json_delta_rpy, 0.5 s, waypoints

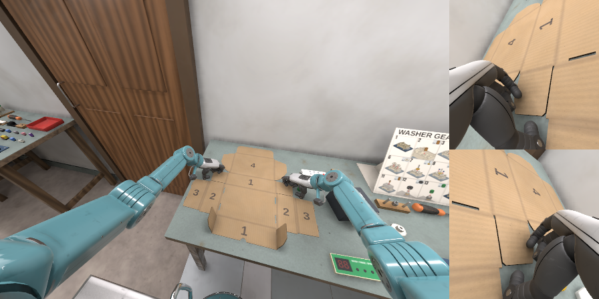R 598 -193 -2, 5 6 -100, 64 76 7, 26, tips 16 18 106, 16 75 108, 6 44 74. L 598 185 -3, 5 -5 -100, -64 77 -7, 26, tips 16 -18 106, 17 -76 107, 6 -44 74. Base. Head 13 42. Camera 129 19 632, 72 17 -67, 23 -97 0

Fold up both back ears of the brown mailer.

{"right": {"position": {"x": -0.3, "y": 13.0, "z": 0.4}, "rotation": {"roll": -0.1, "pitch": 0.3, "yaw": 0.0}, "grip": 0.28, "thumb": {"thumb_x": 0.7, "thumb_y": -0.3, "thumb_z": 0.6}, "index": {"index_x": -0.1, "index_y": 0.5, "index_z": 0.5}, "middle": {"middle_x": 0.0, "middle_y": -0.4, "middle_z": 0.0}}, "left": {"position": {"x": 0.8, "y": -10.8, "z": 1.9}, "rotation": {"roll": 0.0, "pitch": 0.1, "yaw": 0.0}, "grip": 0.28, "thumb": {"thumb_x": 0.9, "thumb_y": -0.6, "thumb_z": 0.4}, "middle": {"middle_x": 0.0, "middle_y": 0.5, "middle_z": 0.0}}}
